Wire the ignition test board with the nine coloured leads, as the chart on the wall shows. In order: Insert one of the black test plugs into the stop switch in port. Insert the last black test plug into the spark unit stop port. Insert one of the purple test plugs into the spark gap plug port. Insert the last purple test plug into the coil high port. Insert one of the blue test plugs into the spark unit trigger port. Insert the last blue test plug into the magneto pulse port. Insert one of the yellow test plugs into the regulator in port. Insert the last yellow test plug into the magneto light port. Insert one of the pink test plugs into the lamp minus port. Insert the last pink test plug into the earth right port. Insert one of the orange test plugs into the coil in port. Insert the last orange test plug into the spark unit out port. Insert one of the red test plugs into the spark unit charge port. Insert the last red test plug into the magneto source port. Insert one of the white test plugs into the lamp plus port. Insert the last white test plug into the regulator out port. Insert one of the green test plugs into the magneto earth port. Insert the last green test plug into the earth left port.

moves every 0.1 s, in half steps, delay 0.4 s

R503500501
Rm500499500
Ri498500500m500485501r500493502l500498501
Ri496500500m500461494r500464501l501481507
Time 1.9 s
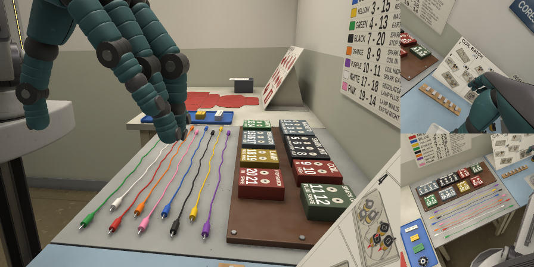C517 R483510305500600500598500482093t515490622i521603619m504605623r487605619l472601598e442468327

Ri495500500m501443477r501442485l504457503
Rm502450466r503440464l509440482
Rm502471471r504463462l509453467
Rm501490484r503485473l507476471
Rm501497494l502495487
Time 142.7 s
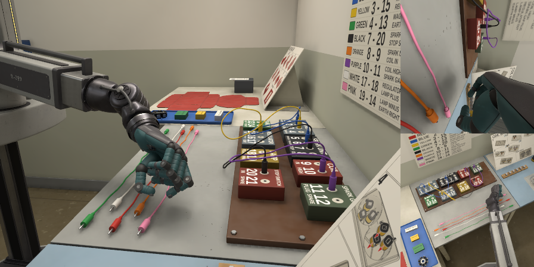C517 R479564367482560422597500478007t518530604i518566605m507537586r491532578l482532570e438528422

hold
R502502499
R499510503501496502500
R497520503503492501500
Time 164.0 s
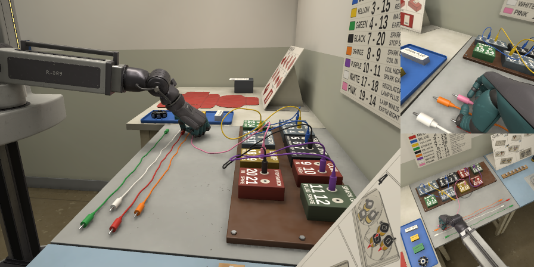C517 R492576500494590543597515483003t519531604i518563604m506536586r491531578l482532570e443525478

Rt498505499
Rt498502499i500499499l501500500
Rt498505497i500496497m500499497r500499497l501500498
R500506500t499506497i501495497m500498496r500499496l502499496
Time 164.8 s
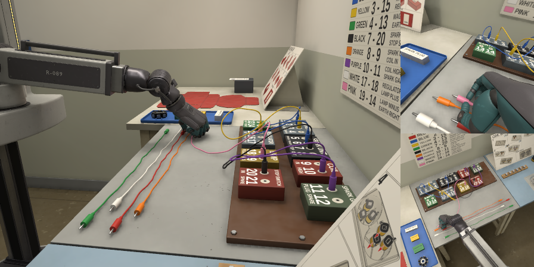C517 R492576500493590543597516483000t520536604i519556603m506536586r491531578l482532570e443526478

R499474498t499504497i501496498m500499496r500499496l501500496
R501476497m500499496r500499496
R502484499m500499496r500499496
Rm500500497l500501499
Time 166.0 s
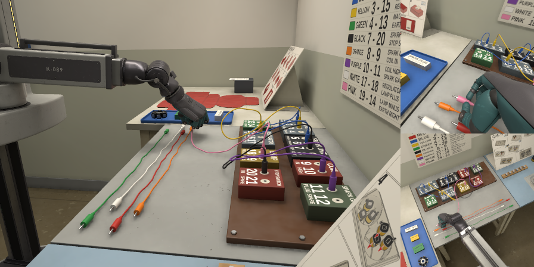C517 R492569500494590543597515483000t518537605i520556603m507532574r492528568l483531559e442520478

R538486487469494499500
R542486485465494501500t500505497i501495497m500500498r500500497l501500500
R543486484463494501500t500506496i501494496l501500499
R544486486463494501500t500507496i501493496m500500497
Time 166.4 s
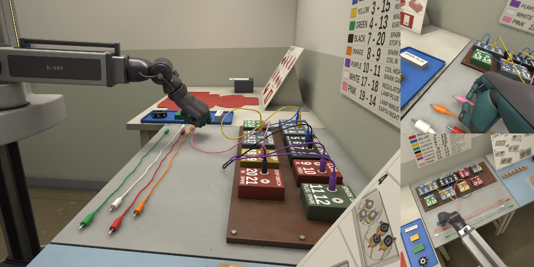C517 R495568498493594535598513483000t518537605i520556603m507532574r492529567l483531559e445518480

R543484487464494499500t500508495i501492496r499500497
R543484489464494499500t501509494i502492495
R544486486462494500500i502491495
R545486488462494500500i501491494r500500498
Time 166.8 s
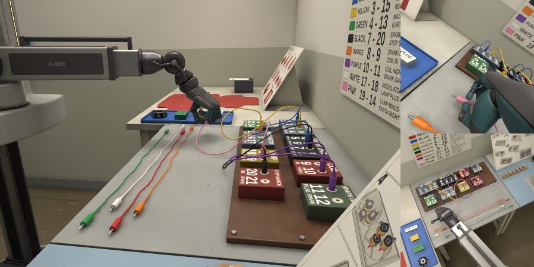C517 R504565495492599510598509485000t518537605i520556603m507533572r492529566l483531558e455514487

R543486489465494501500t500507496i499494496l501500500
R544486491465494501500t500507497i499495497
R542486490467494500500
R525492493480496500500t501507497i501494497
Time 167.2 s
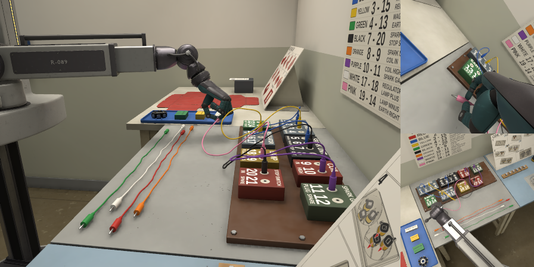C517 R513562491493598482599505487000t519540602i522552601m507533570r492529565l483531557e464511495

R507498497493498499500i501494496
Rt501508496
Rt501504498i501496498m500499498r500500497l500500498
Rt501500500i499500500m500500499r500500498l501500500
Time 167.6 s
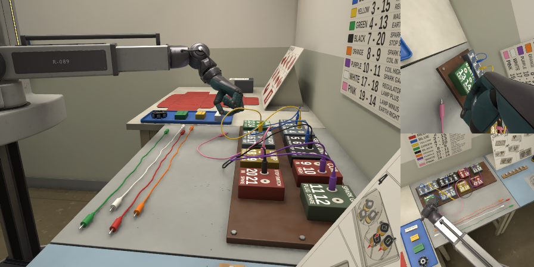C517 R522559489493591460599503490000t518542602i520551601m507532570r492529564l483531557e473512503

Rt500499500i499500499m500500503r499501501l501500503
R499500498502502499500i500500499m500501505l501500505
R498502496507506497500t500496502i500505501m500501507r499501505l500500505
R496504495515512493500t499492502i498511503m500502511r500500505l500501509
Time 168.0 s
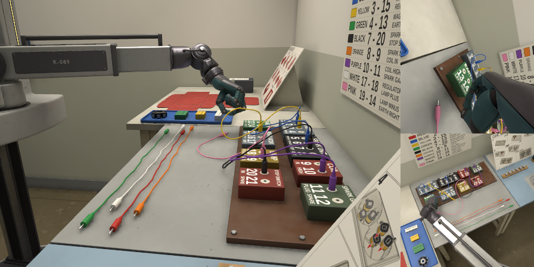C517 R523558488494589454600502491000t517542603i521551602m507532570r492529563l483531556e474512504

R493506494520516491500t500490500i498513503m500502511r499502510l500501510
R491506495524518491500i498509502m499503509l500501508
R489506496526520490500r499502506l500501505
R489506496527522488500t500499500i499500500
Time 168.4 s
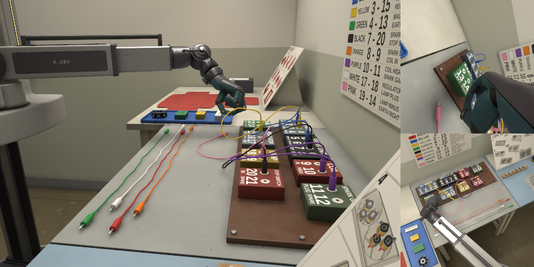C517 R523558488495590456599501489000t517539604i521553602m507533574r492529567l483531559e474512503

R491508495527522488500r500500501l500501502
R491510495525520488500
R491510495525520488500
R489508496528520489500
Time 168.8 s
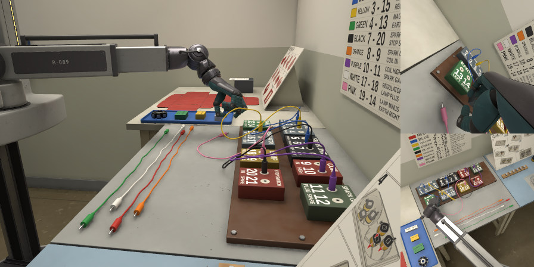C517 R521560488496596473597497476006t517530604i518566605m506536586r491531577l482532569e471512499

R489508496528520489500
R489510496525520488500
R489510496525520488500
R489510496528520489500
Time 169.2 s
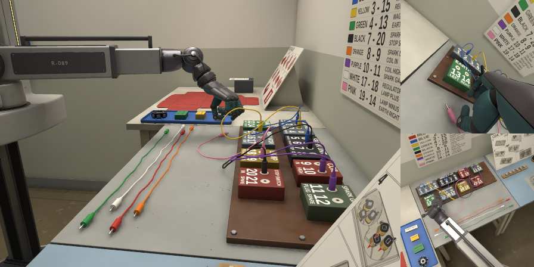C517 R519562489503600493591495460006t517530604i518566605m506536586r491532579l482533570e467514495

R491508495528520489500
R491506495524520491500
R492508497520518491500
R494510496516514493500
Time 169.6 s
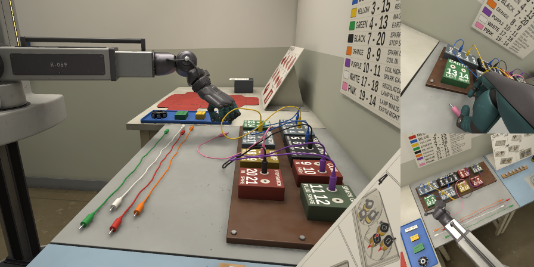C517 R517564489511599512584497446006t517530604i518566605m506536586r491532579l482533570e461516491

R497516497513508494500
R498516496507504497500
R499510498
hold
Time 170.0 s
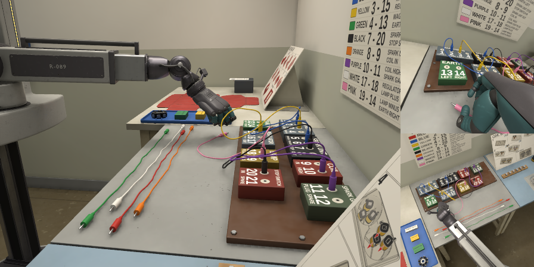C517 R516566489522594528575502434006t517530604i518566605m506536586r491532579l482533570e457519487

hold
R501500497
hold
hold
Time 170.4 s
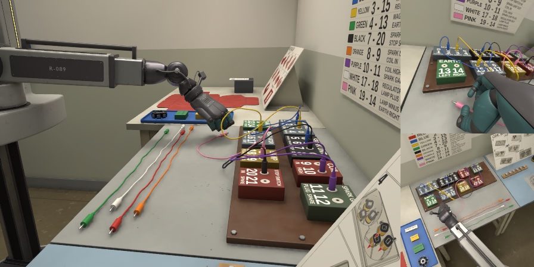C517 R515568489525591532572505431006t517530604i518566605m506536586r491532579l482533570e455521486

R502500495
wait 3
R500508500496504500500
R498518501491506500500
R498526501491506500500
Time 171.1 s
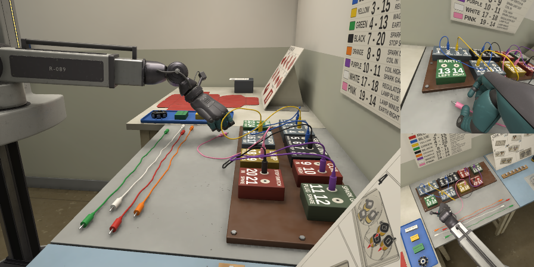C517 R515568489525591532572504431006t517530604i518566605m506536586r491532579l482533570e455521486

R499530503494504501500
R500528500496502500500
R499522498
R501512497
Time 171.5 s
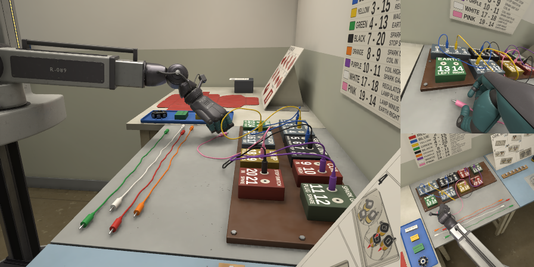C517 R515570489526592529571502429006t517530604i518566605m506536586r491532579l482533570e455523488

hold
Rt500501500i500499500
Rt500505501i500496500
hold
